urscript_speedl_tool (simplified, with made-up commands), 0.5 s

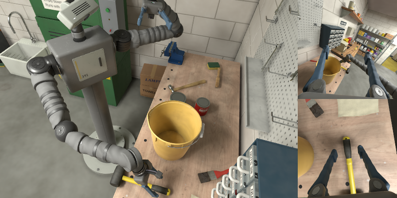R 49 980 313, 46 88 -13, -27 0 -96, 73. L 33 427 822, 9 7 -99, -98 -18 -10, 124. Camera 1045, 1 75 66, 100 -1 0

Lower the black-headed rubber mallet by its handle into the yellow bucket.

right: speedl(in_tool([0.001, -0.001, 0.046, -0.01, 0.00, 0.01]), a=5)
right: rq_move(105)
left: speedl(in_tool([0.000, 0.000, 0.000, 0.00, 0.00, 0.00]), a=5)
left: rq_move(0)
